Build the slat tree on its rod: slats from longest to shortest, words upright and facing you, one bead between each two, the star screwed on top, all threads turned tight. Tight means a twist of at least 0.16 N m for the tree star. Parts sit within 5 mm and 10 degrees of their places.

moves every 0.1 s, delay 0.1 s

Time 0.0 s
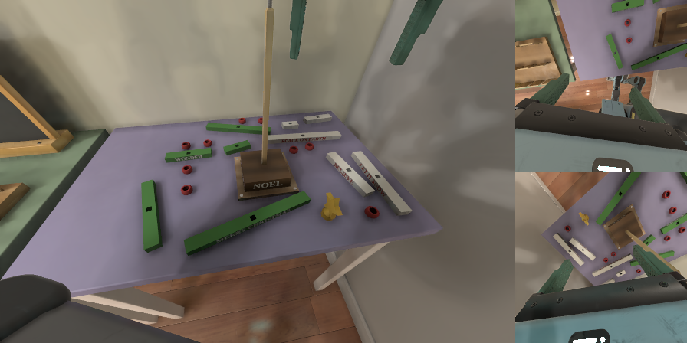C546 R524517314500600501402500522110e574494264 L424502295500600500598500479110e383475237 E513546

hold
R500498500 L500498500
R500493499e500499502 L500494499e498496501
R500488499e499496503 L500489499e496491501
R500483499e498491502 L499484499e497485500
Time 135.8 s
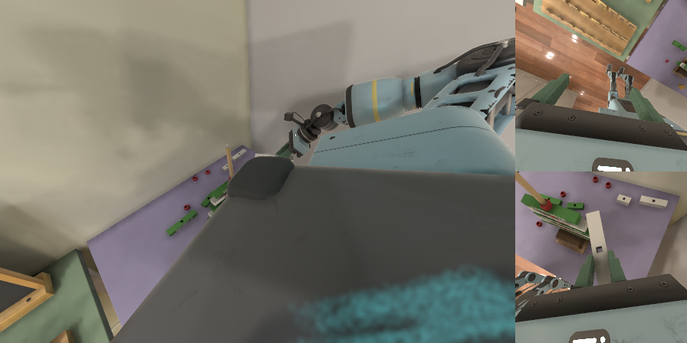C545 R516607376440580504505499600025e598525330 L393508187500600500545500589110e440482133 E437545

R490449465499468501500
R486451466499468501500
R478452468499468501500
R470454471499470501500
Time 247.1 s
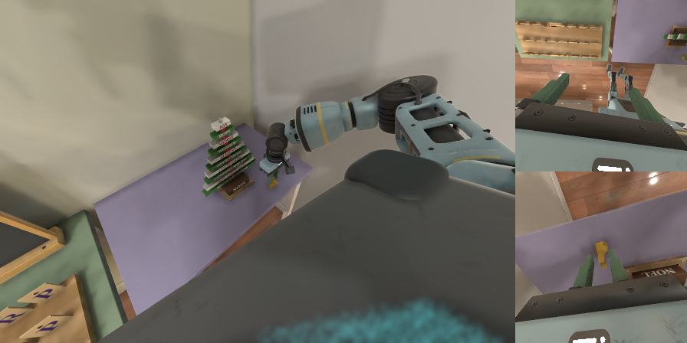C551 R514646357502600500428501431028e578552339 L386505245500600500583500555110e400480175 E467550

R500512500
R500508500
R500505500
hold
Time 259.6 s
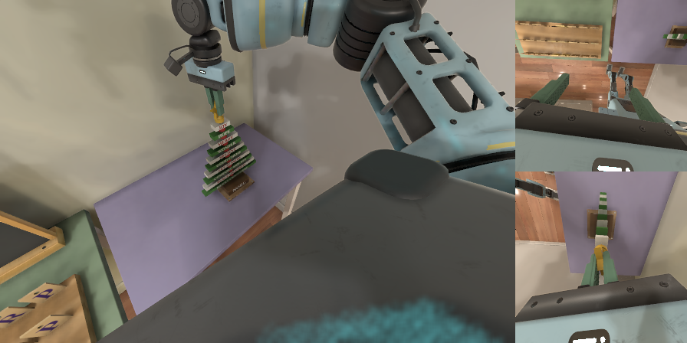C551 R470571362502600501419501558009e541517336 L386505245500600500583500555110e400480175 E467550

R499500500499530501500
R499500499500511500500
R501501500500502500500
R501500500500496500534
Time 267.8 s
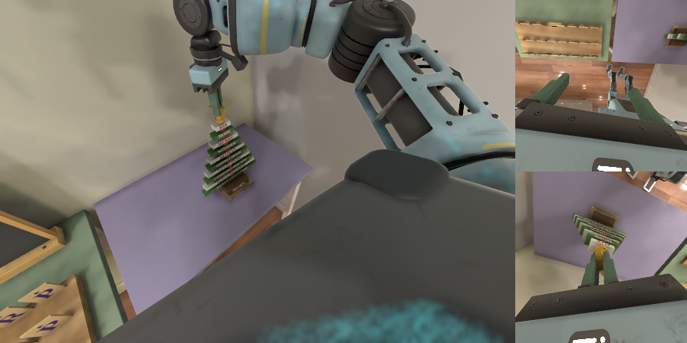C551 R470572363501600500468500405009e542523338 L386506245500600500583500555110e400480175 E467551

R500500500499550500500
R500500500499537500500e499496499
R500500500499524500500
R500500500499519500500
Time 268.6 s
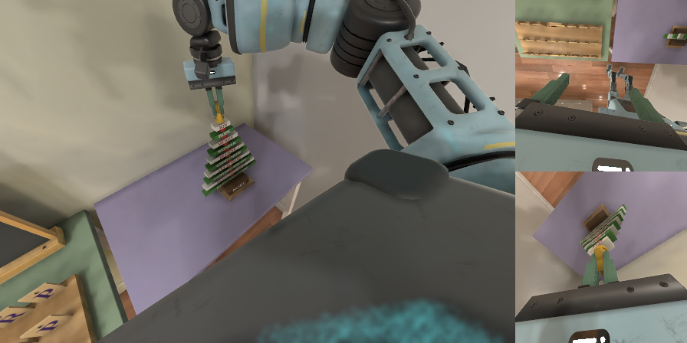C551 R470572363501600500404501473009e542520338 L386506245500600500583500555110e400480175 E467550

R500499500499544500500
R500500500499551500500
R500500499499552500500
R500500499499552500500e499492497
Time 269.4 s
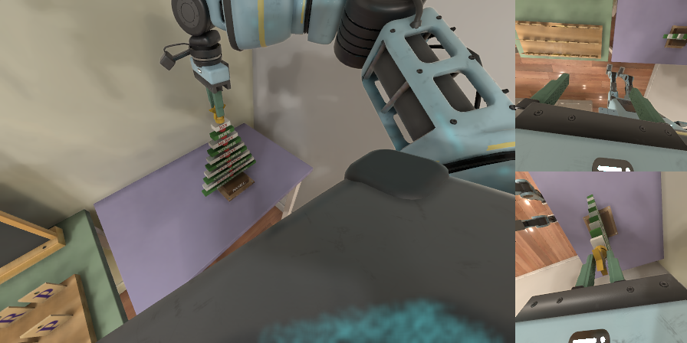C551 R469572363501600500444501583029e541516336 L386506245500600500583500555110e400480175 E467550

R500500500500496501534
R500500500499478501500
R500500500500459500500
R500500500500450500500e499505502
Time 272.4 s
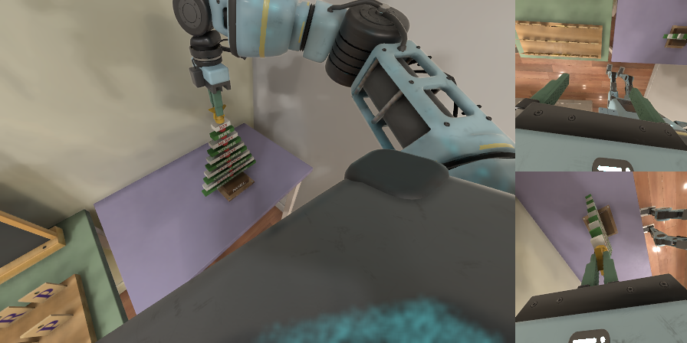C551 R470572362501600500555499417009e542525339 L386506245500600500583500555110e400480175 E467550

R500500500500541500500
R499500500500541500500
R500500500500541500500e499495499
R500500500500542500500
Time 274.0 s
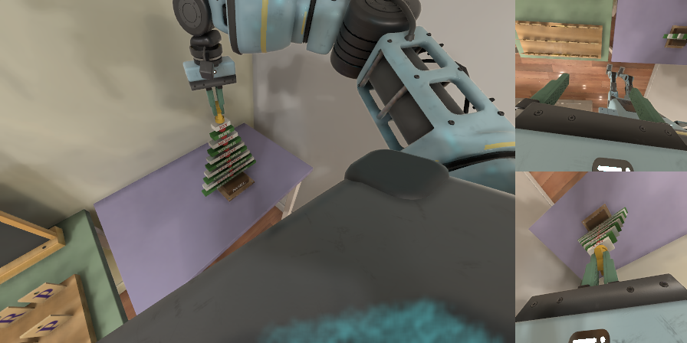C551 R470572363501600500405501468009e542520338 L386506245500600500583500555110e400480175 E467551

R500500500499541500500
R500500500499541500500e499494498
R500500500499542500500
R500500499499542500500
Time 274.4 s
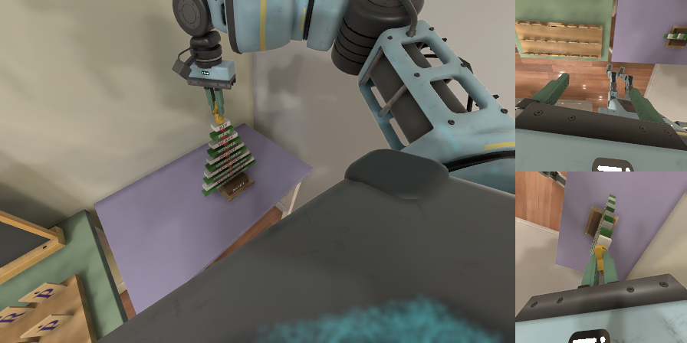C551 R470572363501600500404501530009e542518337 L385506245500600500583500555110e400480175 E467550

R500500499499541500500
R500500500499538500521e498494498
R500500500500491500500
hold
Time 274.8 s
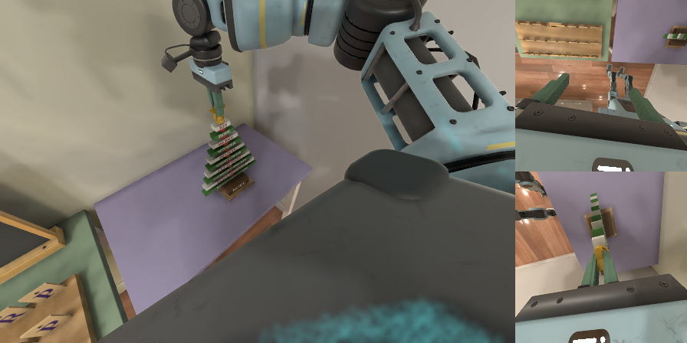C551 R470572362501600500438501579015e541516336 L386506245500600500583500555110e400480175 E467550

hold
hold
hold
R500500500500501500470
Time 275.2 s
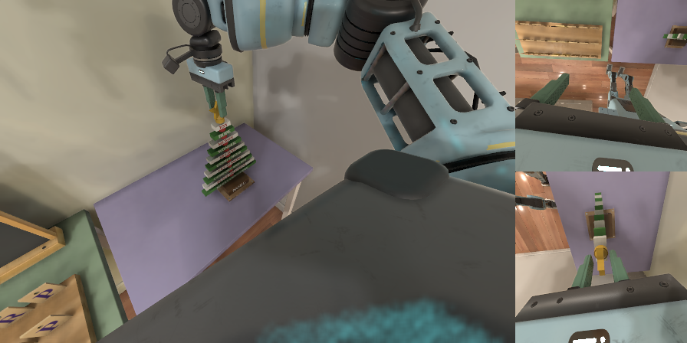C551 R470572362501600500423501564030e542517336 L386505245500600500583500555110e400480175 E467550

hold
R500500500500500500500
hold
hold
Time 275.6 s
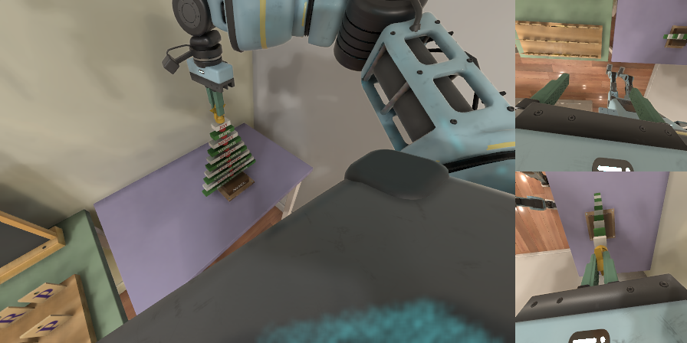C551 R470572362501600500423501564010e542517336 L386505245500600500583500555110e400480175 E467550

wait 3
R500500500500503500500
R500500500500506500500
R500500500500507500500
R500500500500507500500
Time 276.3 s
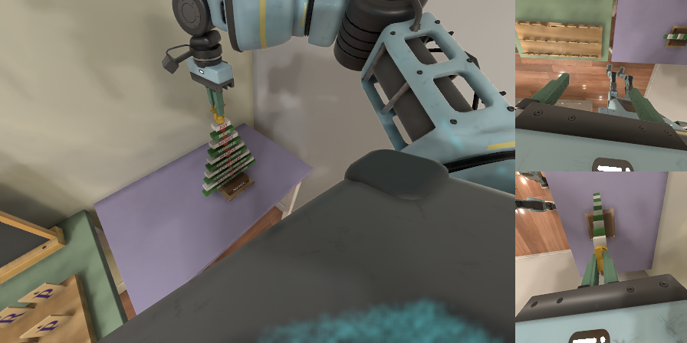C551 R470572362501600500426501567009e542517336 L386505245500600500583500555110e400480175 E467550

R500500500500505500500
R500500500500503500500
R500500500500502500500
R500500500500502500500
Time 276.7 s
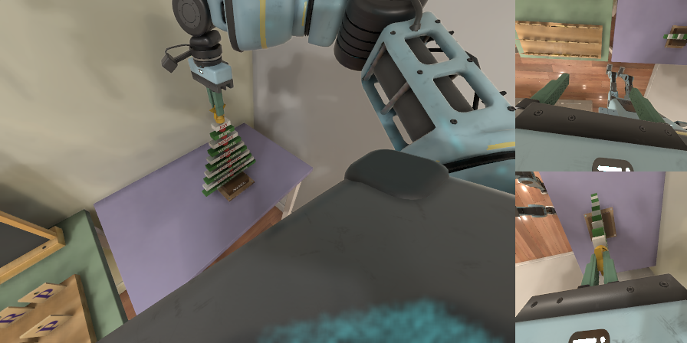C551 R470572362501600500430501572009e542517336 L386505245500600500583500555110e400480175 E467550

R500500500500502500500
R500500500500502500500
R500500500500503500500
R500500500500505500500
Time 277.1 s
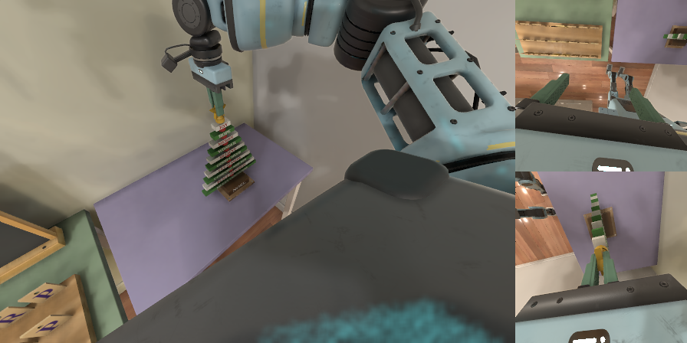C551 R470572362501600500432501573009e542517336 L386505245500600500583500555110e400480175 E467550

R500500500500506500500
R500500500500499500500
R500500500500498500500
hold
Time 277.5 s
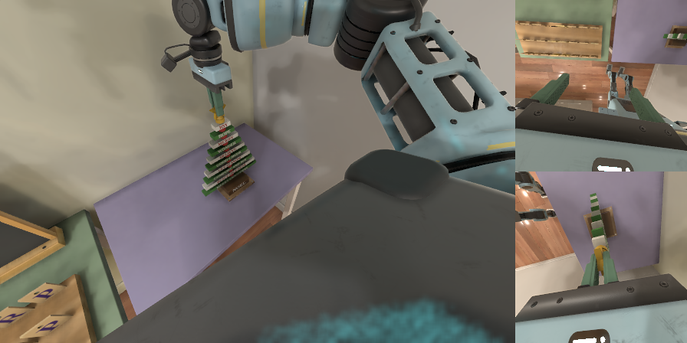C551 R470572362501600500433501575010e542517336 L386505245500600500583500555110e400480175 E467550

hold
hold
R500500500500500500531
hold
hold
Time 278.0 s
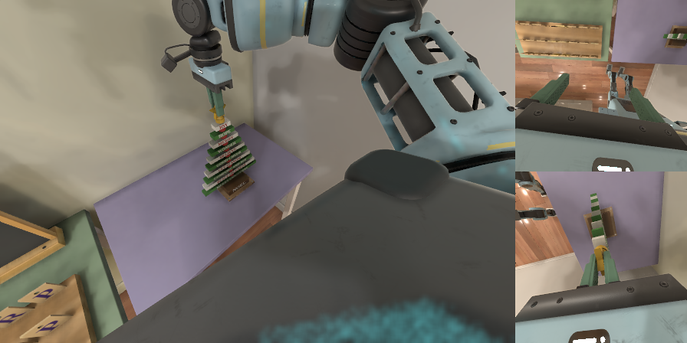C551 R470572362501600500433501574019e542517336 L386505245500600500583500555110e400480175 E467550

hold
hold
hold
R500498500500500500510
R500488500
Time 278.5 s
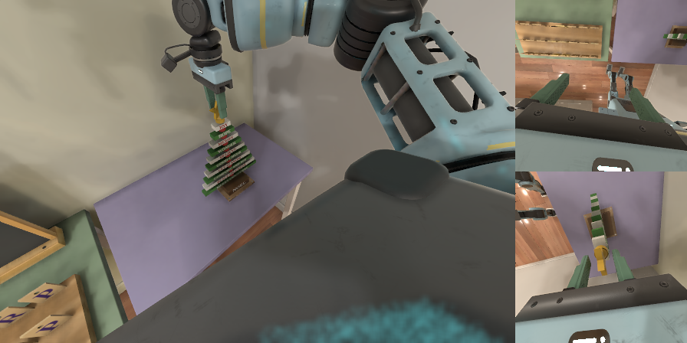C551 R470572362501600500433501574041e542517336 L386505245500600500583500555110e400480175 E467550

R500477500500500500510
R500468500
R500466500500500500507
R500471500
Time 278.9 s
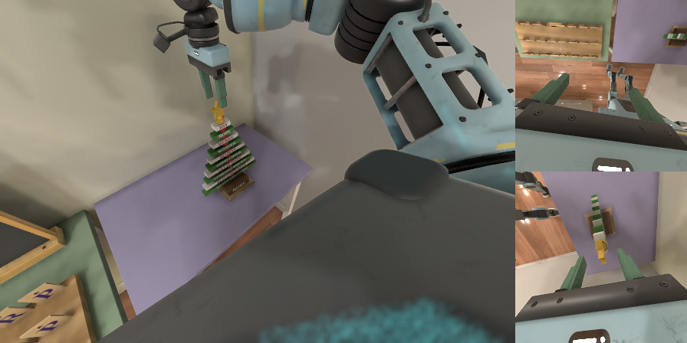C551 R470561362501600500433501575063e541514335 L386505245500600500583500555110e400480175 E467550

R500478499500500500507e496488494
R500485493
R501490484500500500507
R503493469
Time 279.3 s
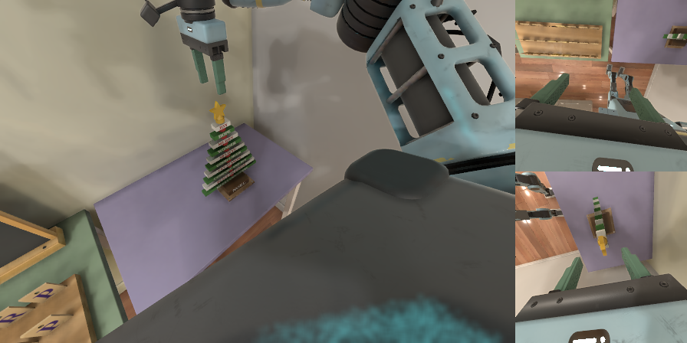C551 R470552360501600500433500574077e540509333 L386506245500600500583500555110e400480175 E467550

R504492456500500500508
R504493450e514487495
R503495452500500500507e510487494
R503497459e507490495
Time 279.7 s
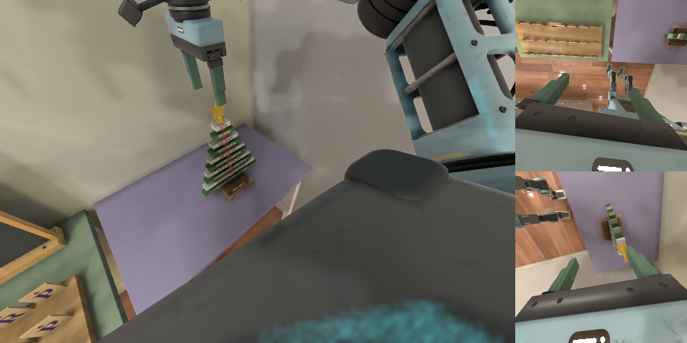C551 R471549342501600501433500574092e546505331 L386506245500600500583500555110e400480175 E467550

R503497468499500500507e504492496
R502499477
R501498485
R500500492
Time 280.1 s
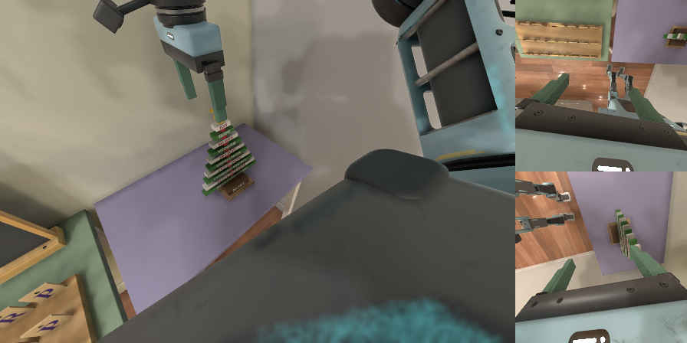C551 R472548329501600501433500574100e548501330 L386506245500600501583500555110e400480175 E467550

hold
hold
hold
hold
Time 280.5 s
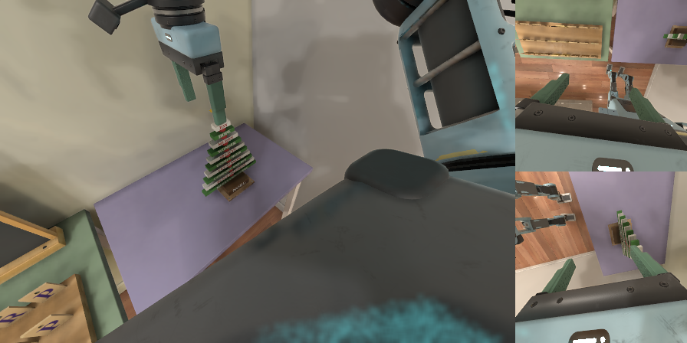C551 R472548328501600500433500574100e548501329 L385506245500600500583500555110e400480175 E467550

hold
hold
hold
hold
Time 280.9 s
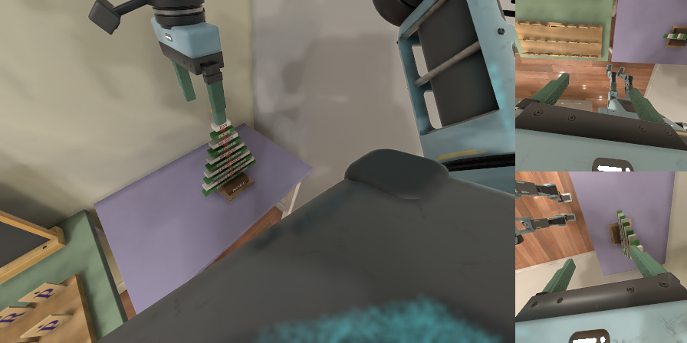C551 R472548328501600500433500574100e548501329 L385506245500600500583500555110e400480175 E467550

hold
hold
hold
hold
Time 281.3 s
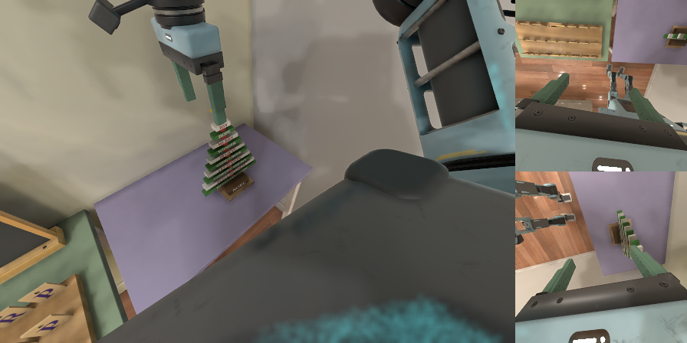C551 R472548328501600500433500574100e548501329 L385506245500600500583500555110e400480175 E467550

done
